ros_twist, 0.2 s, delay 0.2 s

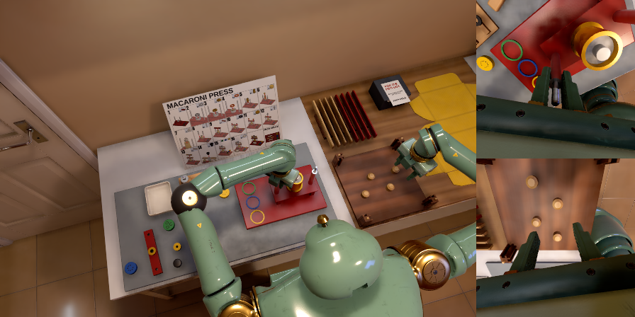R 385 -407 182, 0 0 -100, -97 -23 0, 50. L 461 10 170, 0 0 -100, -73 -69 0, 17. Base. Camera 75 193 1240, 43 -6 -90, -26 -96 -5

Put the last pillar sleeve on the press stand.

right_twist: {linear: {x: 0.000, y: 0.000, z: 0.000}, angular: {x: 0.00, y: 0.00, z: 0.00}}
right_gripper: {position: 0.050}
left_twist: {linear: {x: 0.000, y: -0.004, z: 0.000}, angular: {x: 0.00, y: 0.00, z: 0.00}}
left_gripper: {position: 0.032}
cmd_vel: {linear: {x: 0.000, y: 0.000}, angular: {z: 0.00}}
